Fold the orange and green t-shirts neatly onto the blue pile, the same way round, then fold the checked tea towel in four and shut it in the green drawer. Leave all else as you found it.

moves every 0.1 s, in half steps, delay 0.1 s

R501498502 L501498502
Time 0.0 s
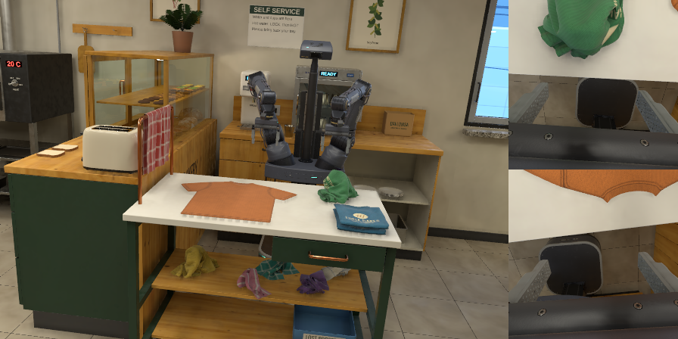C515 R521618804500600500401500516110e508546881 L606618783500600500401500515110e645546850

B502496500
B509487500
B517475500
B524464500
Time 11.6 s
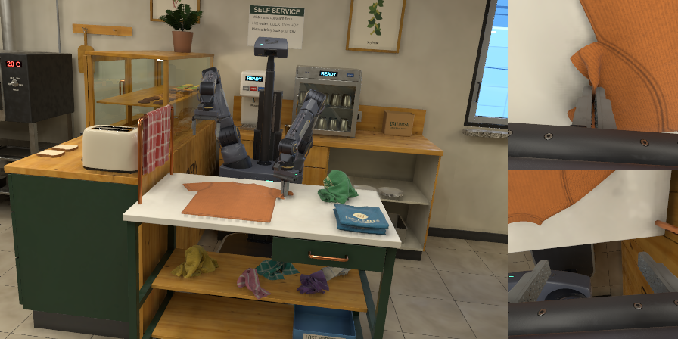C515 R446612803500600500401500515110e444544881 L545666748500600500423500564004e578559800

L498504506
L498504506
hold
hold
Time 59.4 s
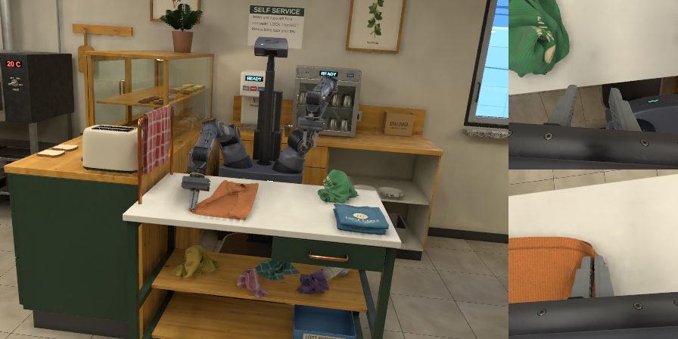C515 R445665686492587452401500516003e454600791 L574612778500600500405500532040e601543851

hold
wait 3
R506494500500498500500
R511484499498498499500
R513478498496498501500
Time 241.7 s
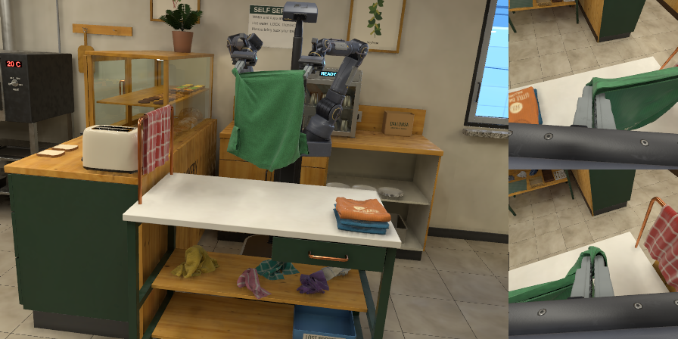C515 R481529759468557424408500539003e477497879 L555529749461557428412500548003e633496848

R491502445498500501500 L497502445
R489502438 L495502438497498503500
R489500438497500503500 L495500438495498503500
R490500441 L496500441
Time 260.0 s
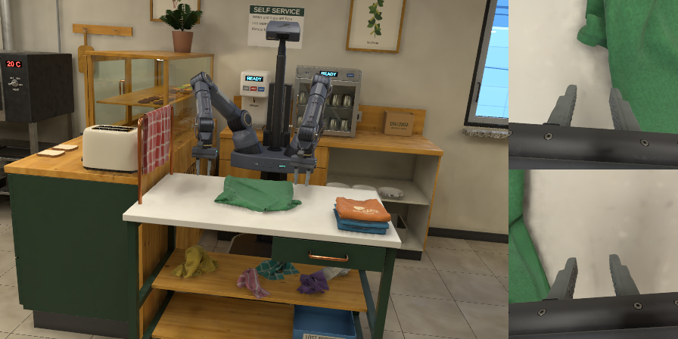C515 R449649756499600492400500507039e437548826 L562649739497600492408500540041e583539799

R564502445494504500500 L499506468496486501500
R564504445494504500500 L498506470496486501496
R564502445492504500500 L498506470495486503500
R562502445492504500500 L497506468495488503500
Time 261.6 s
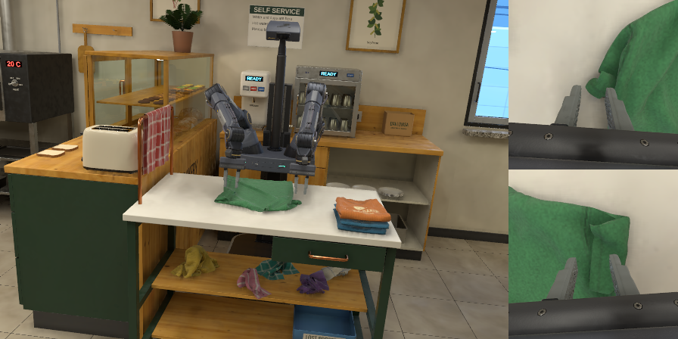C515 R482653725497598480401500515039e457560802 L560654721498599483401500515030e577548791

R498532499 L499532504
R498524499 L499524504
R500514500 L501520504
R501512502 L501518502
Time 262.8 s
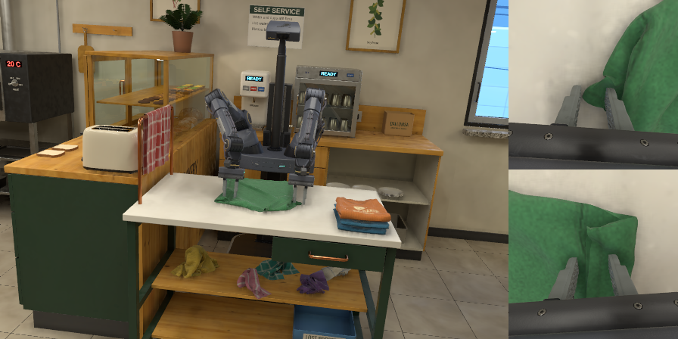C515 R481664725497598480401500515029e458565799 L560666721497598483401500515029e575554787

R498500501498500499490 L499506504501500498490
R497498503 L499506504
R495498503500500500496 L499506504501500498497
R496498501
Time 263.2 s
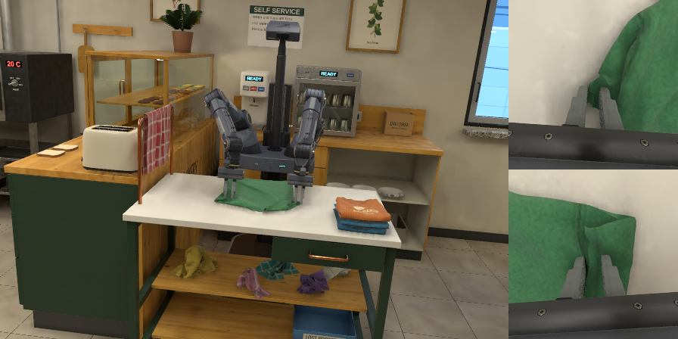C515 R481664725497598479401500515015e457565799 L559666721497598483401500515012e575554787

R498498501500500500494 L499506504500500500497
R497498503
R497498503500500500497 L499506504500500500497
R496498501
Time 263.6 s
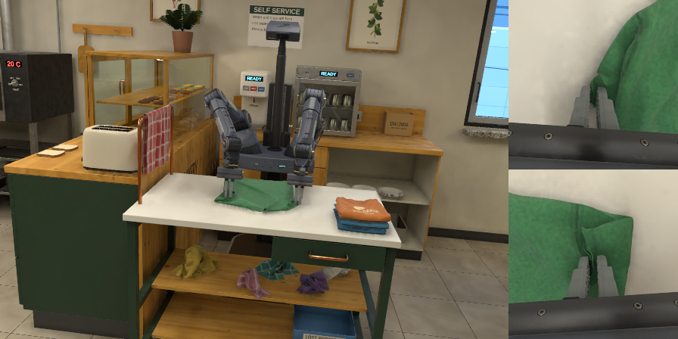C515 R480664725497598479401500515009e457565799 L558666721497598483401500515008e575554787

R496498501500500500495 L499506504
L497506503
R499498504
L499506504500500500490
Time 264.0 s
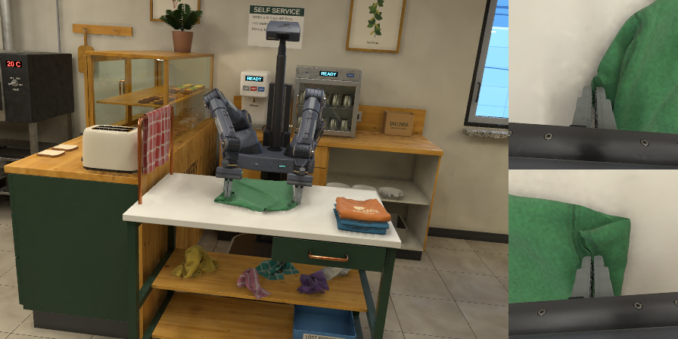C515 R479664725497598479401500515002e456565800 L558666721497598482401500515004e574554787

hold
R500498500
hold
hold
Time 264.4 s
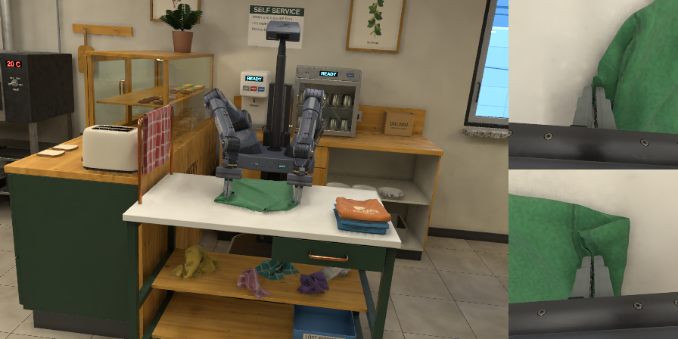C515 R479664725497598479401500515002e456565800 L558666721497598482401500515003e574554787

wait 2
R494490505 L503500503
R488480505 L506494500
R484476506 L509490498
R486478506 L509486496
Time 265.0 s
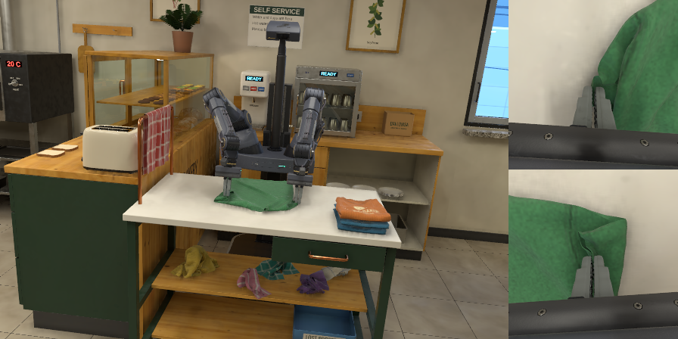C515 R477662725497598479401500515002e455564801 L558665721497598483401500515003e575554787

R486476506 L509484496
R486478506 L507484498
R484478506 L507484498
R486480506 L509484496
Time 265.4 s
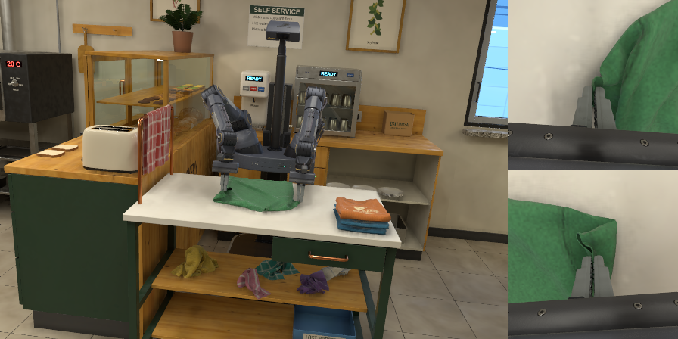C515 R474657726497598479401500515002e453561804 L560663720497598483401500515003e576553788

R481490509 L515488492
R476500510 L520494489
R472506511 L522498488
R473508513 L522498488
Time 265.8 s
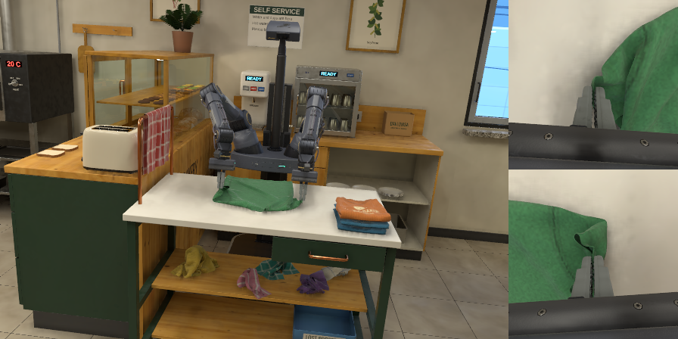C515 R470655728497598479401500515002e451559806 L563660718497598483401500515003e578552788

R473508513 L520498489
R473508513 L522498488
R474506511 L520498487
R476506512e481508507 L520496487
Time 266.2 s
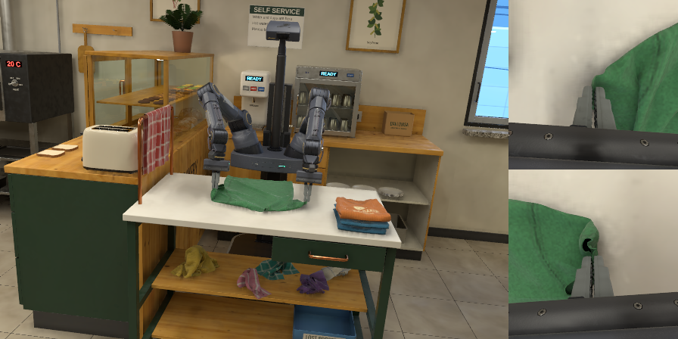C515 R464657730497598479401500515002e448559808 L568660715497598483401500515003e581554786

R485504508
R494500505 L504498499
hold
L501498502501500498500
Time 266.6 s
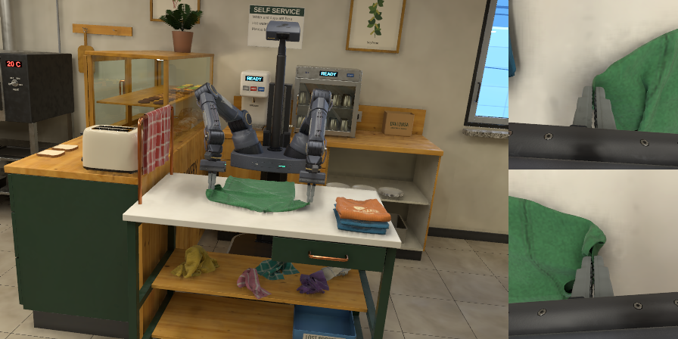C515 R460658732497598479401500515002e445560809 L570660713497598483401500515003e583555786

L501498502
hold
L502498501
R496502499 L504500495
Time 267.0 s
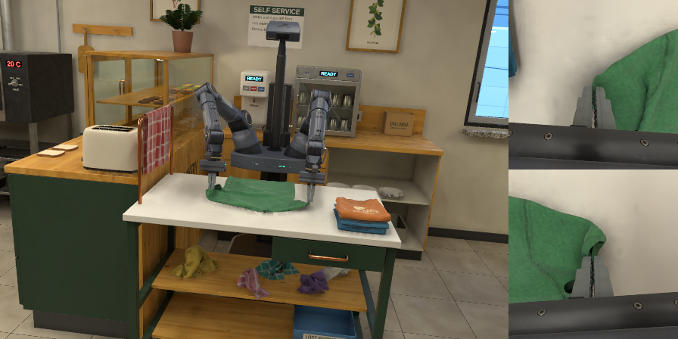C515 R460658732497598479401500515002e445560809 L570660713498599483401500515003e582555786

R489504495 L508502488
R487506494 L510502486
R488504492 L510502486
R488504492 L510502486
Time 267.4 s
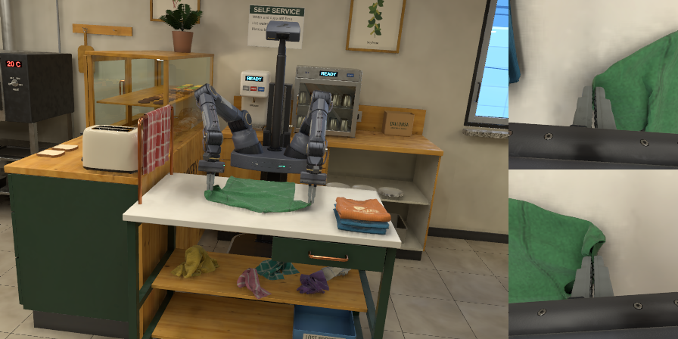C515 R458659731497598479401500515002e444561809 L571660711498599483401500515003e583557784

R489506495 L510500486
R489506495 L510500486
R489504495 L510502486
R492502498
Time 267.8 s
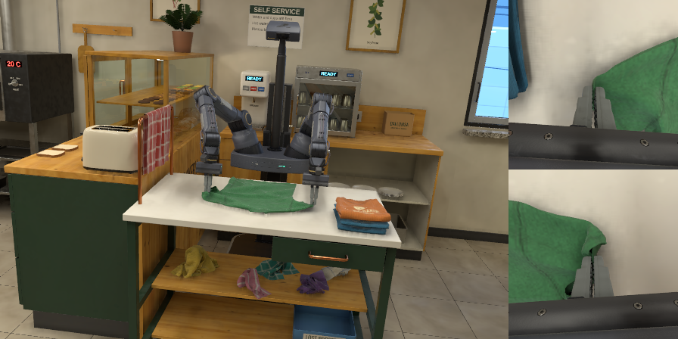C515 R455661729497598480401500515002e443564808 L574661707498599483401500515003e584561782

hold
hold
hold
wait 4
R513484499 L499500502
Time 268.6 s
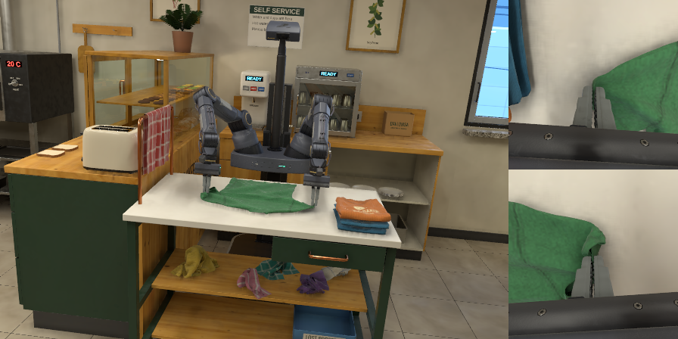C515 R455661728497598479401500515002e443564808 L574661706498599483401500515003e584561782

R526472497 L498502501
R532466497 L498504501
R532466499 L498504501
R532466499 L497504503
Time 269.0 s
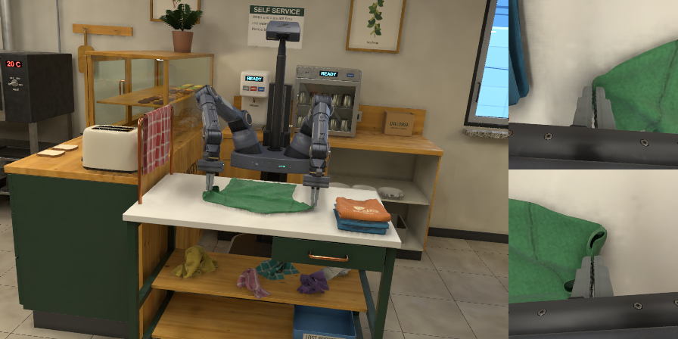C515 R459657728497598479401500515002e446562807 L574662706498599483401500515003e584561782

R532468499 L497504503
R534468497
R535472495498498499500 L499500502
R538472497498496501500
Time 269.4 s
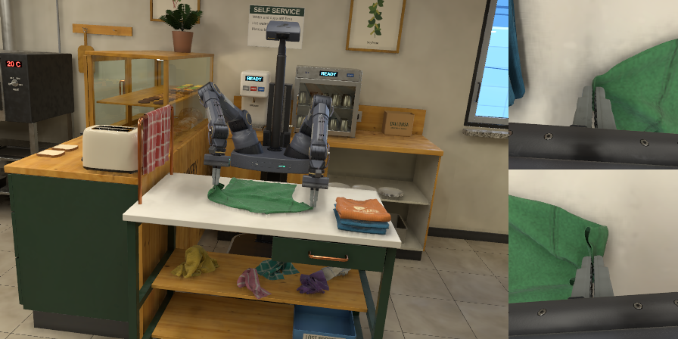C515 R466650727497598479401500515002e449558807 L573663706498599483401500515003e583562782

R538474497
R538474497498496499500
R538474497498496499500
R538480498
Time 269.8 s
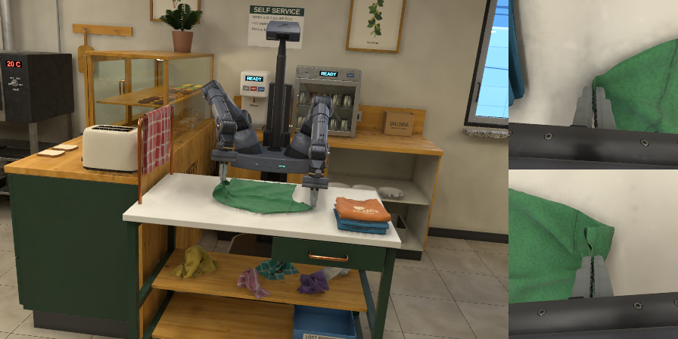C515 R475644725497597478401500512002e454555807 L573663706498599483401500515003e583562782

R538484497498496499500e513504489
R537488496498496499500
R537488496
R540486497498496501500
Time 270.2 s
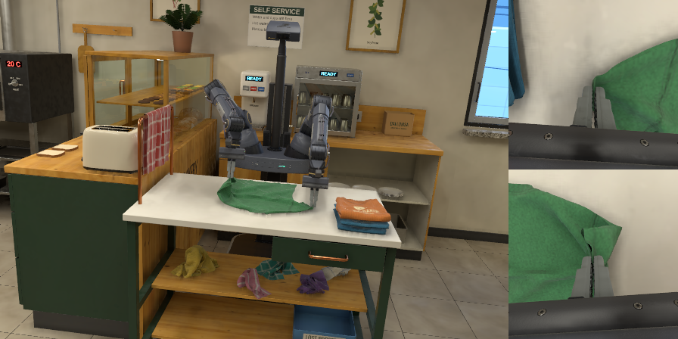C515 R483640724498597477401500510002e458555805 L573663706498599483401500515003e583562782

R538488498
R536494498498496499500
R538502498498496499500
R538506498
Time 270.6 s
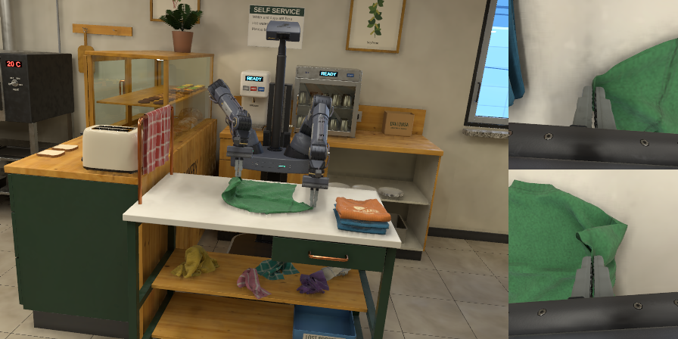C515 R491639723498597476400500508002e461554804 L573663706498599483401500515003e583562782

R538508498498498499500
R538506498498496499500
R536506498498496499500
R536512498498496501500
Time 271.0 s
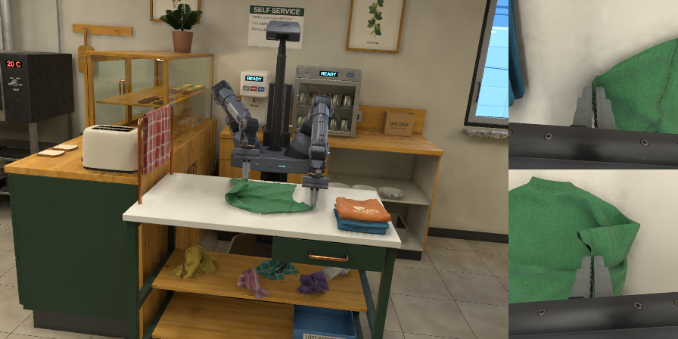C515 R499641722499597475400500506002e466555802 L573663706498599483401500515003e583562782

R538520498
R538520498498496499500
R538522498498496499500
R538520497498496499500e520522483
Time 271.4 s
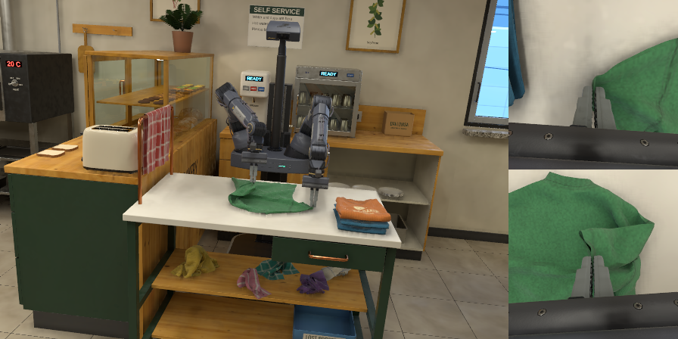C515 R507644721499596474400500503002e471558799 L573663706498599483401500515003e583562782

R538522498e520524483
R534524499498498499500
R532526499498496499500
R532528499498496499500
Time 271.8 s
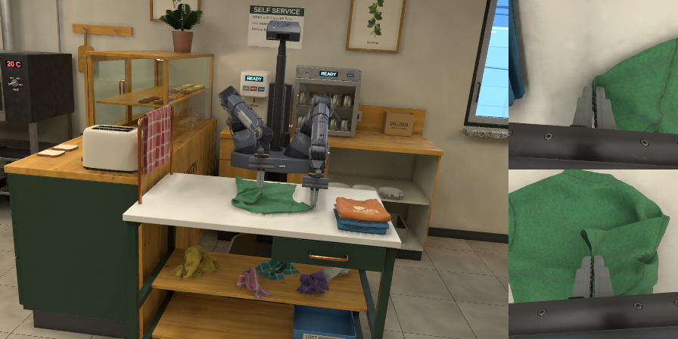C515 R516650720500596472400500501002e477562795 L573663706498599483401500515003e583562782

R532530499498496501500
R532528499498496501500
R528526498
R517516499498498499500
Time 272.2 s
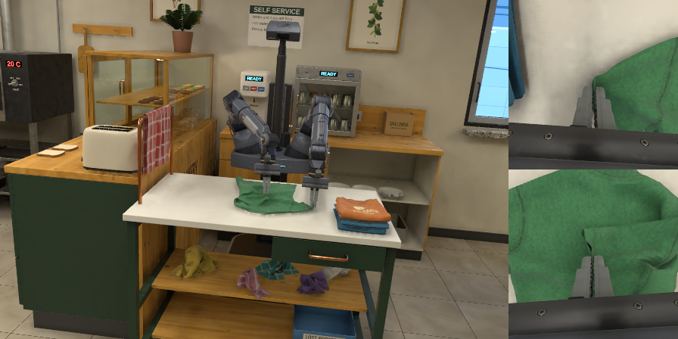C515 R522656719500596471400500499002e481566793 L573663706498599483401500515003e583562782

hold
hold
hold
hold
hold
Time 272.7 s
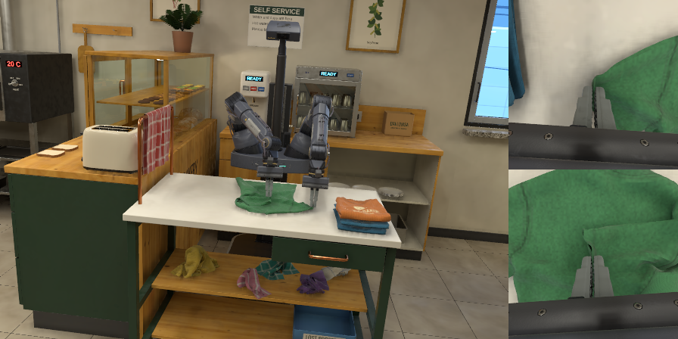C515 R525659719500596471400500498002e483567793 L573663706498599483401500515003e583562782

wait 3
R499508502
R501516502500500500510
R501512502500500500506
hold
hold
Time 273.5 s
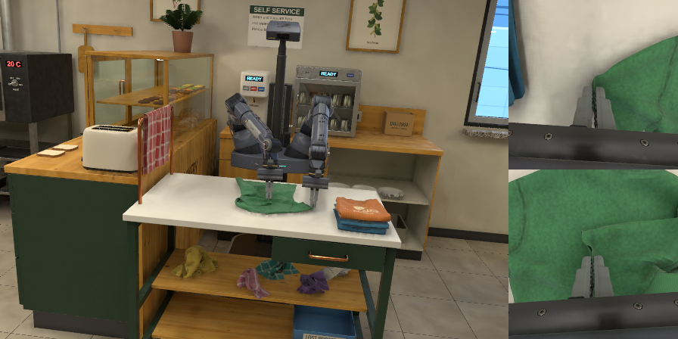C515 R525661719500596471400500498005e483568792 L573663706498599483401500515003e583562782

hold
hold
R499498502500500500507
hold
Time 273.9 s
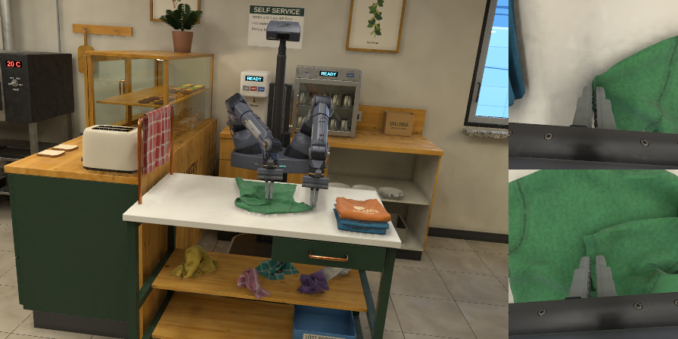C515 R525661719500596471400500498006e483568792 L573663706498599483401500515003e583562782

hold
R499500502
R499500502500500500507
hold
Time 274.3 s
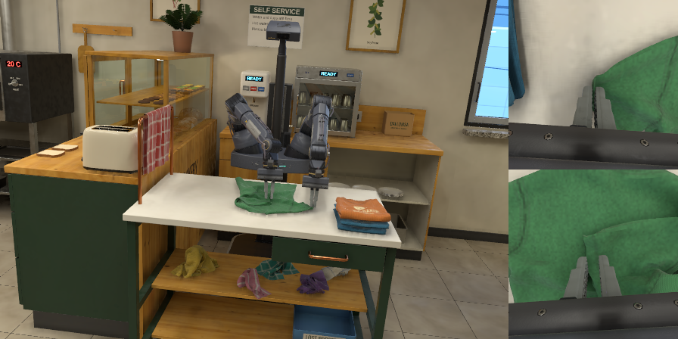C515 R525661719500596471400500498020e483569792 L573663706498599483401500515003e583562782

R499498502500500500507
hold
R499494502
R499476504
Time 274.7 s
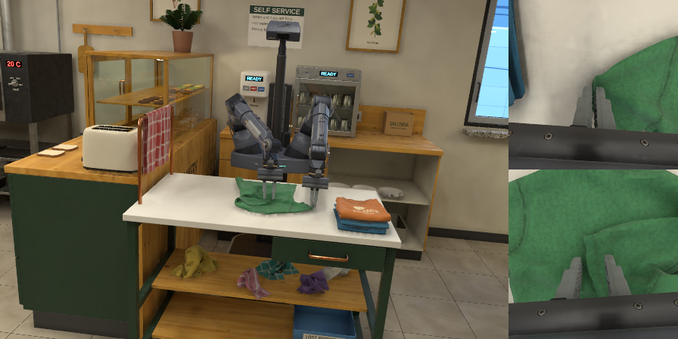C515 R525661719500596471400500498027e483569792 L573663706498599483401500515003e583562782

R500454506
R500444508
R497446516
R477462543504502499500e467464522
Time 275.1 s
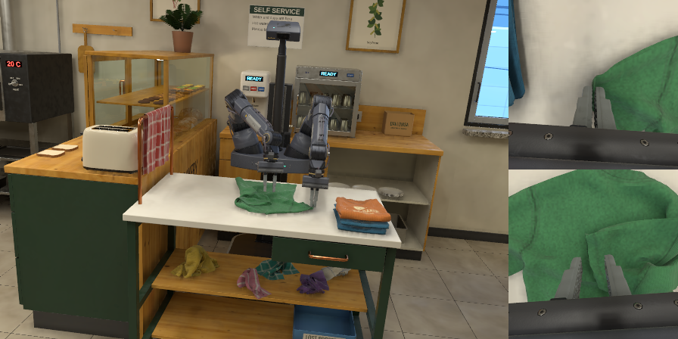C515 R525652720500596471400500498027e482564794 L573663706498599483401500515003e583562782

R458476575507506498503e449452533
R447484591509506498500e447448541 L497496503
R448484593510506501500e450450544
R448486593510506501500 L499498502
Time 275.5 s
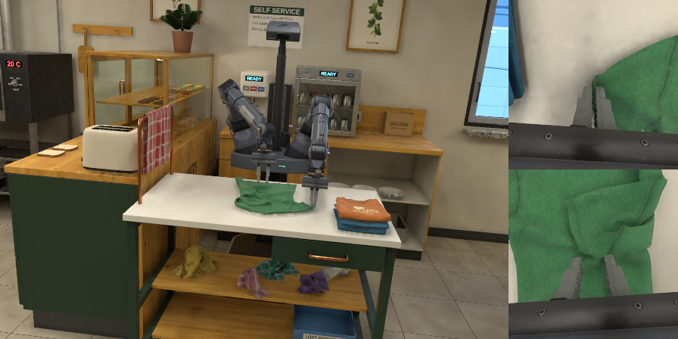C515 R515646738500597477400500502030e471550804 L573663706498599483401500515003e583562782

R448486593511506499500
R446486593511506499500
R447486591511506499500
R448486593513506499500
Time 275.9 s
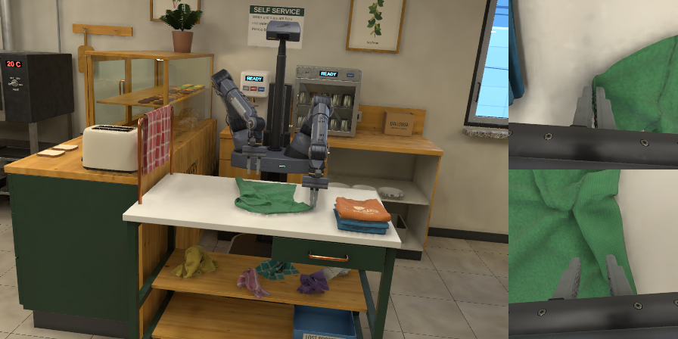C515 R505644756500598483400501506030e464543813 L573663706498599483401500515003e583562782

R449486591513506499503
R448484593511506499500
R448484593510506501500
R448486593510506501500
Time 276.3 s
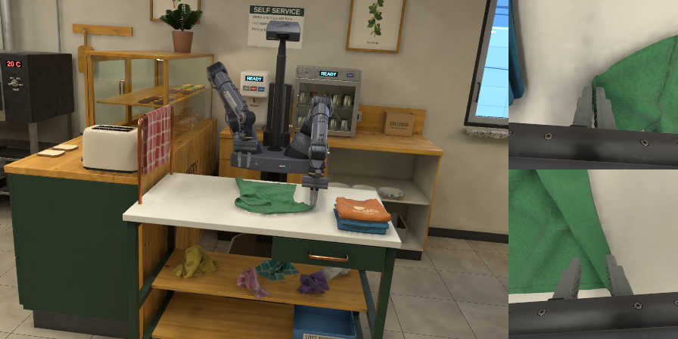C515 R493640779500600491401501511033e455533832 L573663706498599483401500515003e583562782

R449486591511504499500
R448484593511504499500
R452486588510506501500
R472492552508504500500
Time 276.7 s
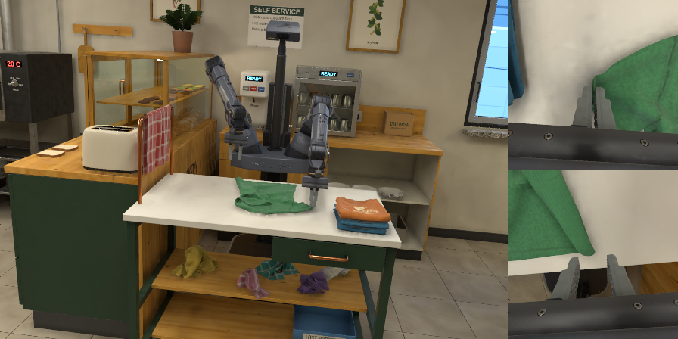C515 R483637796500600497401500514033e452528846 L573663706498599483401500515003e583562782

R491496518
hold
hold
hold
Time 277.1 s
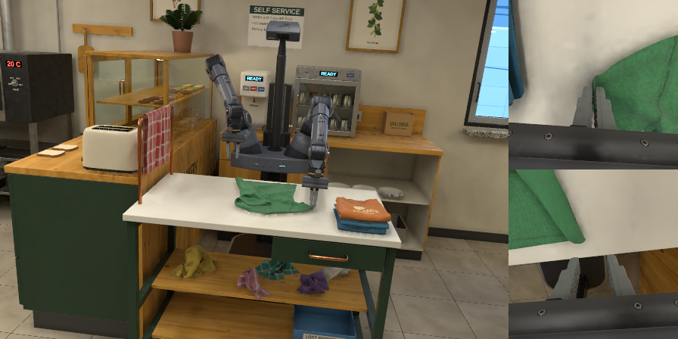C515 R481637800500600500401500515033e452526851 L573663706498599483401500515003e583562782

R499500502
L495490503
L484476504
L476464505
L473462507
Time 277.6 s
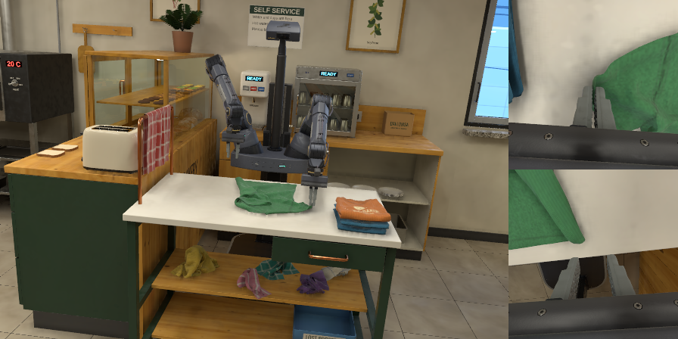C515 R481637800500600500401500515033e452526851 L570660707498599483401500515003e582559783

L474462505
L476464505
L473466507
L469470508498502499500
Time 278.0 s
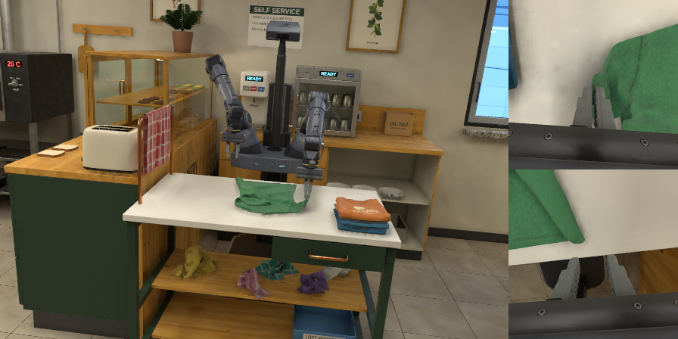C515 R481637800500600500401500515033e452526851 L564652708498599483401500515003e579555786

L465474507497502497500
L463476506497502497500
L462474508497504497500
L462474508
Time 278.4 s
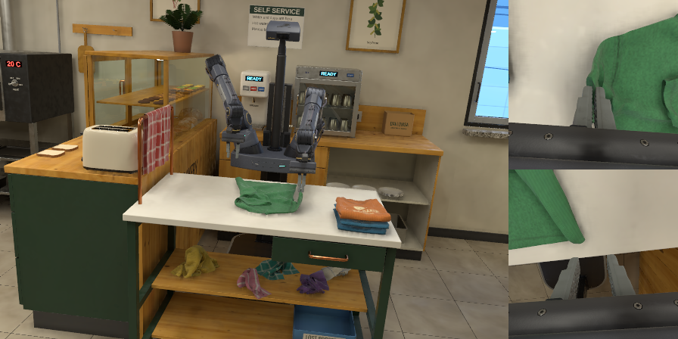C515 R481637800500600500401500515033e452526851 L557646709499598481401502517003e574552788

L462476508497502497500
L463482506497502497500
L463486506497502497500
L465488505497502497500
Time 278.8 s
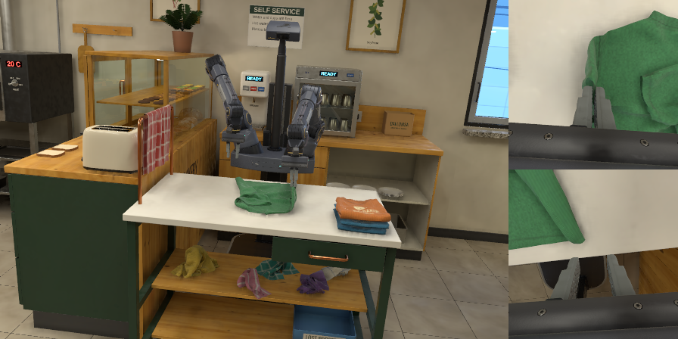C515 R481637800500600500401500515033e452526851 L549642710500598479402504519003e570551790

L463488506497504497500
L463488506
L463490506496502499500
L463498506497502497500
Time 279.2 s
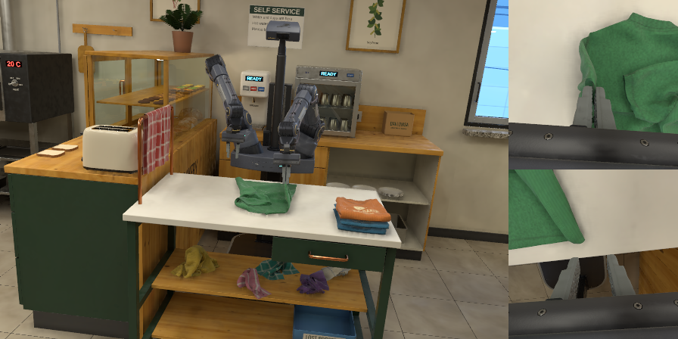C515 R481637800500600500401500515033e452526851 L541640711502597477402507520003e565551792

L465504507497502497500
L465504507497504497500
L463502506
L463502506496502499500
